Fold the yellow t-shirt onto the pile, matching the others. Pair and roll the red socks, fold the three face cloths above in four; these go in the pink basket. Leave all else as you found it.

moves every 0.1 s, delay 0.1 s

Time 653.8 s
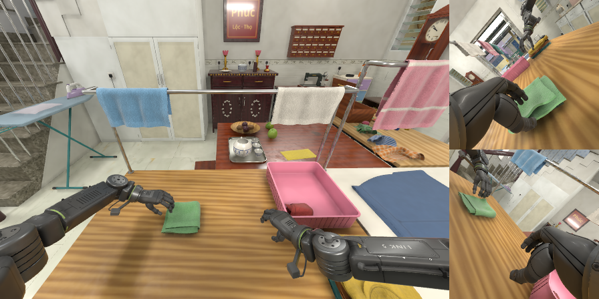C532 R536624329480591536457459580045t512511605i518568606m504568605r489568602l477569592e619563271 L441637355537593501407537496035t513484604i518436605m503437605r489436602l477434591e399582287 E500532

L502507499
L502507499500499499500
L502507499
L502507498501500498500
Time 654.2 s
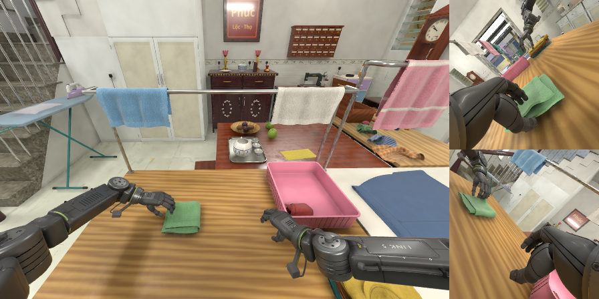C532 R536624329480591536457459580045t512511605i518568606m504568605r489568602l477569592e619563271 L441640356538593502408538495035t513484604i518437605m503437605r489436602l477434591e400583287 E500532

L502507498
L502507499
L503506499
L504506499
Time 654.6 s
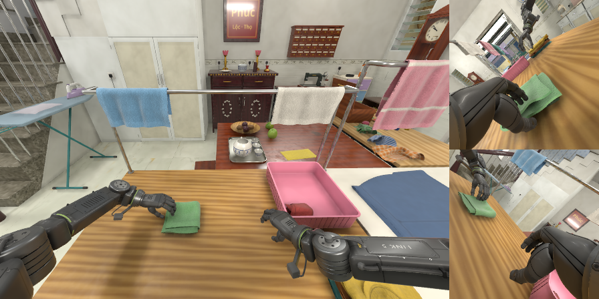C532 R536624329480591536457459580045t512511605i518568606m504568605r489568602l477569592e619563271 L442642355539592502408539495035t513484604i518437605m503437605r489436602l477434591e401585287 E500532

L505506499
L507504499500500501500
L508503499500500502500
L508502499
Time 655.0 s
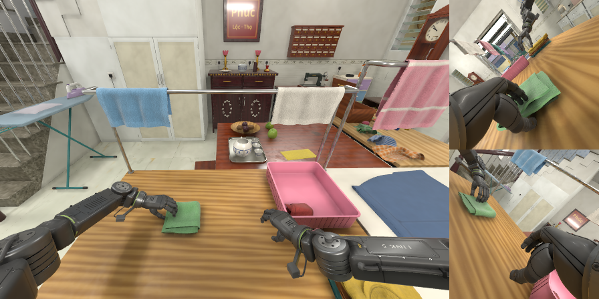C532 R536624329480591536457459580045t512511605i518568606m504568605r489568602l477569592e619563271 L443644356539592502408540495035t513484604i518437605m503437605r489436602l477434591e402586288 E500532

L509502499500500503500
L509502499t500501500e501496503
L508502498499500502500t500502501e501496502
hold
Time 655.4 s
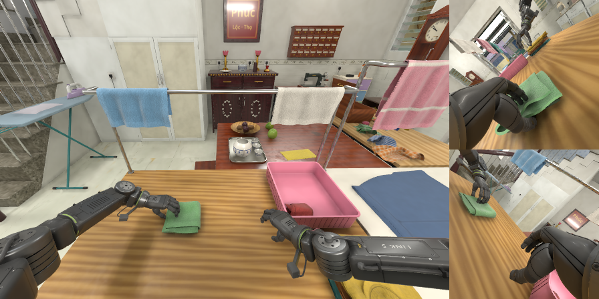C532 R536624329480591536457459580045t512511605i518568606m504568605r489568602l477569592e619563271 L446644356537593502407537495035t513484604i518437605m503437605r489436602l477434591e402585288 E500532

L499500499500500500500
L498501499
hold
hold
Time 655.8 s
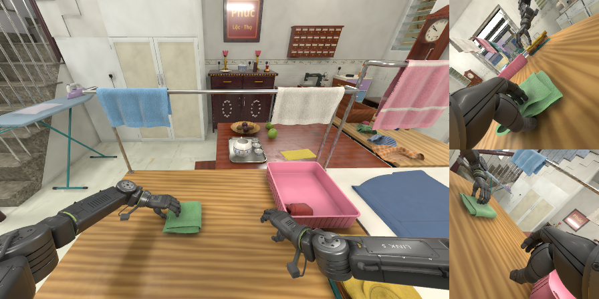C532 R536624329480591536457459580045t512511605i518568606m504568605r489568602l477569592e619563271 L446644356536593502407536495035t513484605i518437605m503437605r489436602l477434591e402584289 E500532

Lt500503500
hold
L500502498500500499500t500498500i500503500m500503500r500503500l500504500
L499502498500500498500t500496500i500505500m500505500r500505500l500506500
L498503498i500505500l500506500
L497503498500500497500t500496500i500505500m500505500r500505500l500506500
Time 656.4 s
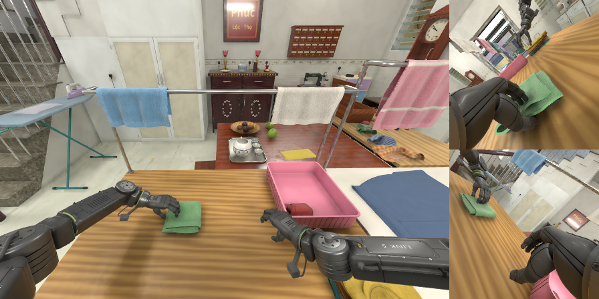C532 R536624329480591536457459580045t512511605i518568606m504568605r489568602l477569592e619563271 L446644356537593502407537495031t513482605i518439605m504439605r489438602l477437591e402584288 E500532

L497503499500500497500t500496500i500506500m500505500r500505500l500505500
L496504499500500497500i500506500m500505500r500505500l500505500
L496504499500500497500t500497500i500506500m500505500r500505500l500505500
L496504498500500496500t500497500i500507499m500506499r500505500l500505500
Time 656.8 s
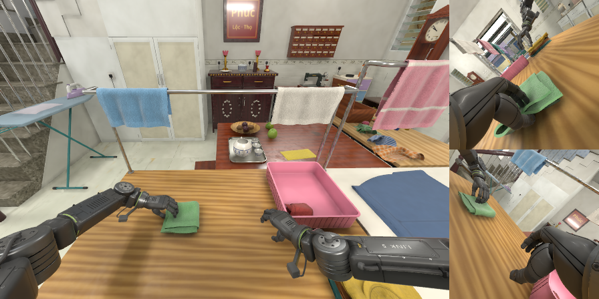C532 R536624329480591536457459580045t512511605i518568606m504568605r489568602l477569592e619563271 L445645356539592502408539495021t513477604i518443606m503443606r489444602l477444592e403586289 E500532

L496504498t500497500i500508499m500506499r500505500l500505500
L496504498500500497500i500508499m500506499r500505500l500505500
L495504498500500497500t500497500i500505499m500506499r500505500l500505500
L495505498500500497500t500497500i499503499m500507499r500506500l500505500
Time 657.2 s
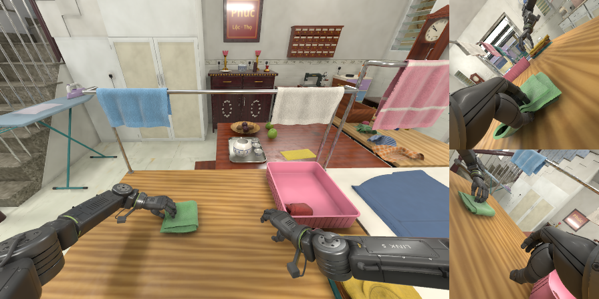C532 R536624329480591536457459580045t512511605i518568606m504568605r489568602l477569592e619563271 L444645356543590502410543495015t513474604i518446606m503446606r489449602l477450592e404587289 E500532

L495505498500500497500t500497500m500502499r500506499l500505500
Lt500496499i499509498m500504498l500501500
Lt502484494i499516495m500508496
L497504499t503474488i499522492m501512496r501506497
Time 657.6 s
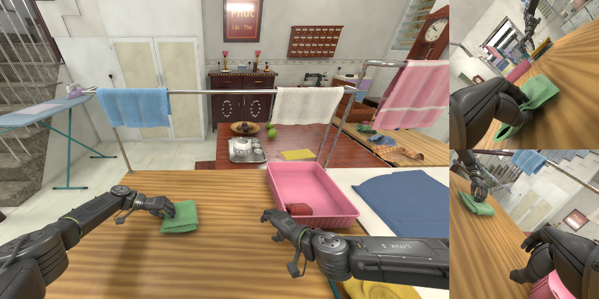C532 R536624329480591536457459580045t512511605i518568606m504568605r489568602l477569592e619563271 L443645356546589503411546495013t513471604i517445607m503446606r489452603l476456592e405588289 E500532

Lt504473486i499523491m501512495r501506497
hold
hold
L498504498t502477488m500513495r501504498l500501500
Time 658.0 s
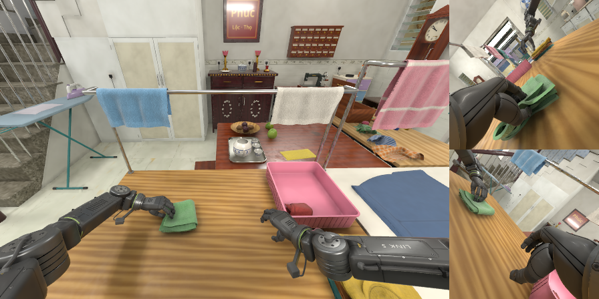C532 R536624330480591536457459580045t512511605i518568606m504568605r489568602l477569592e619563271 L443645356547588503412547495005t514465602i521448606m504447606r489453602l476454592e405588290 E500532

L498503498i495521491
hold
Li496522491r500503499
hold
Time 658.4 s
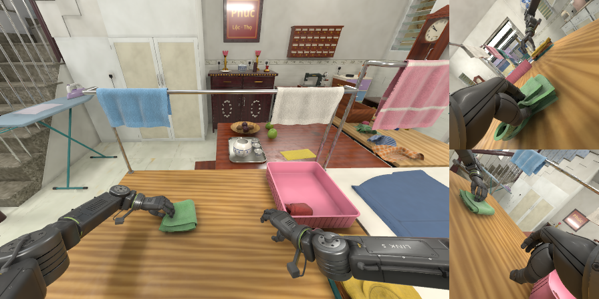C532 R536624329480591536457459580045t512511605i518568606m504568605r489568602l477569592e619563271 L442645356547588503412547495005t513465602i516448606m503447606r490454602l476455592e405588290 E500532

hold
L500500499m501513495l500501500
L500499498i499523491
L501496498500499502500t503476487
L502492498m501513494
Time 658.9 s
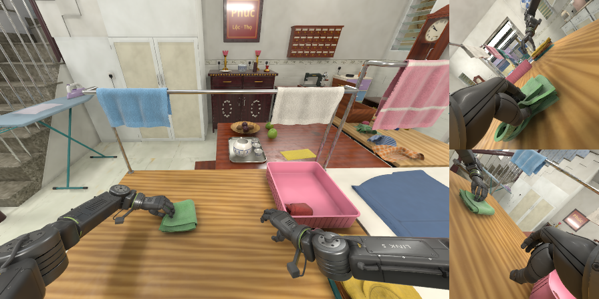C532 R536624329480591536457459580045t512511605i518568606m504568605r489568602l477569592e619563271 L443644356546589503412547495005t513466602i518449607m503448607r490454602l476456592e405588289 E500532

L503489498500499503500t503475487m501514494r500503499l501501500
L504487498499499503500i497522490
L504485498499499503500
L505485499t503474486i497522490l500501500
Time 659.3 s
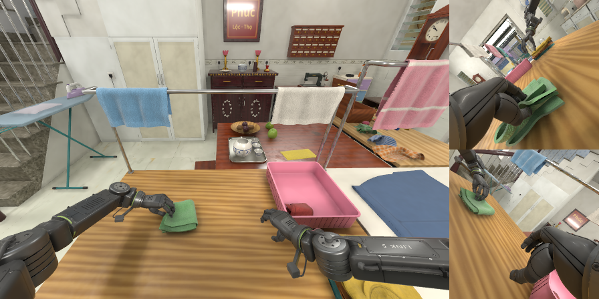C532 R536624329480591536457459580045t512511605i518568606m504568605r489568602l477569592e619563271 L444642355544590503410544494004t514466603i520450607m502449607r489456601l477457592e401586287 E500532

L504487499500499502500r501502499
L503489499
L502493499
hold
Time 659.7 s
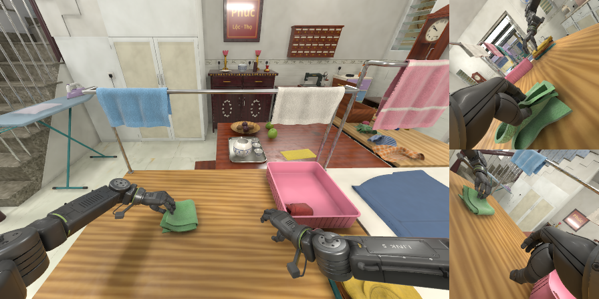C532 R536624329480591536457459580045t512511605i518568606m504568605r489568602l477569592e619563270 L445638355542591503410542493004t513466603i518450607m502449607r490456601l477458592e399584286 E500532

Li498523490
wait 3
L499501499500498500500t503473486
L498504498500497500500
L497506498500496500500
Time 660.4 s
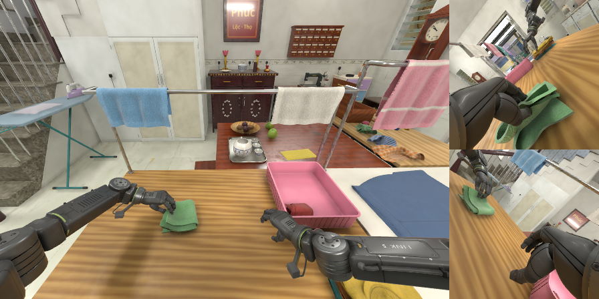C532 R536624329480591536457459580045t512511605i518568606m504568605r489568602l477569592e619563270 L445637355542591503410542493004t514466603i519450607m502449607r490456601l477458592e398583286 E500532

L497507498500496500500m502513494
L497508498500496500500
L497508498501496500500m501514494
hold
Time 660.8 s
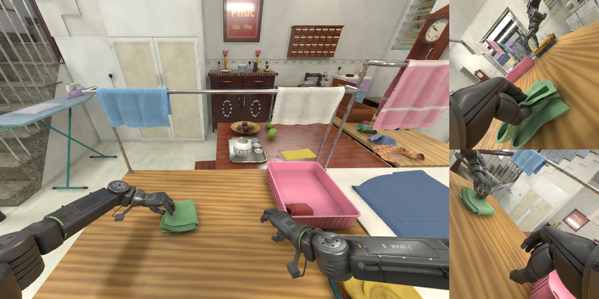C532 R536624329480591536457459580045t512511605i518568606m504568605r489568602l477569592e619563271 L444640355542591505410542489004t514466603i520450607m504449607r490456601l477458592e398584285 E500532

hold
Ll500501500
hold
hold
